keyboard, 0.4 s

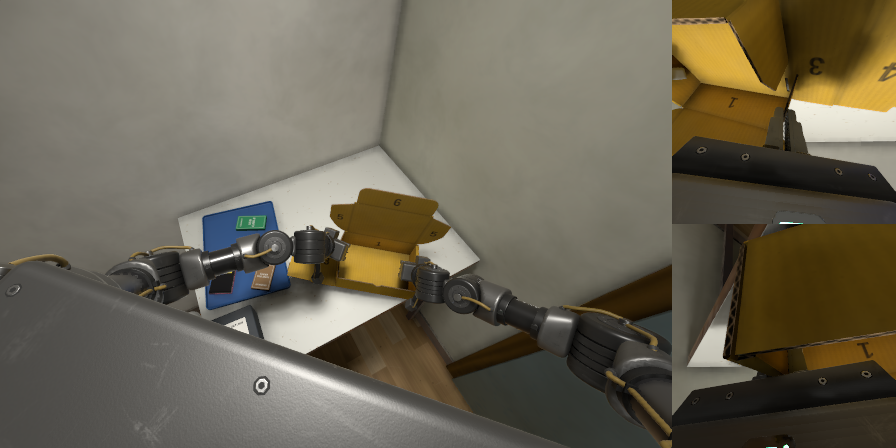R 235 794 379, 5 79 61, -99 -6 16, 11. L 6 730 420, 32 80 50, -88 7 47, 4. Base. Head 18 56. Camera 825, 0 83 56, 100 0 0

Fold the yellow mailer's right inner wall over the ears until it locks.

R> d1 f1 j2 x11 L> a81 f3 w6 k9 q5 l7 x4
